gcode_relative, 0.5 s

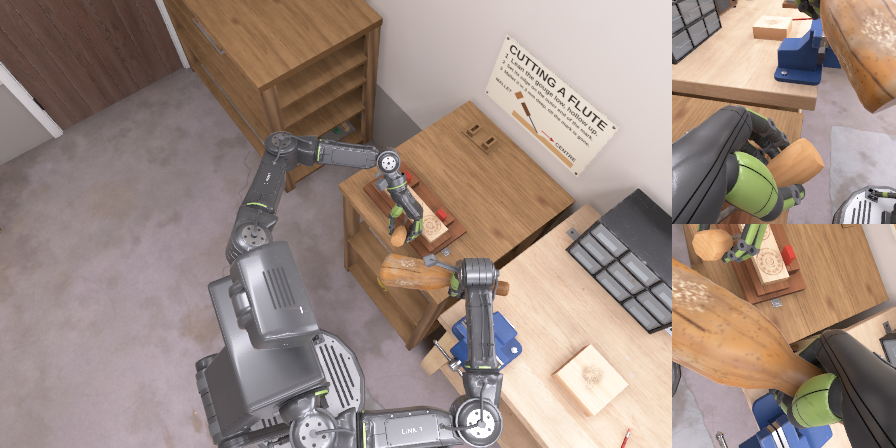R 484 -33 1067, -25 -29 -92, 63 68 -39, 0, tips 14 46 121, 21 49 125, 3 46 122, -13 47 122, -28 49 109. L 451 197 978, -43 -39 -81, -67 74 1, 32, tips 15 -22 124, 21 -70 125, 4 -69 126, -13 -64 122, -27 -66 109. Base. Camera 95 -264 2278, 14 39 -91, 93 -38 -2

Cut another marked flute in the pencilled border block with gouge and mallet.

T1 G91 G1 X-27.4 Y-1.7 Z4.6 A4.1 B6.1 C-0.6 S0.0
T1 M100 (thumb) 0.1 -1.1 0.3
T1 M100 (index) 0.0 -0.8 -0.9
T1 M100 (middle) -0.3 -1.0 0.7
T2 G91 G1 X-0.1 Y0.0 Z0.0 A0.0 B0.0 C0.0 S17.0
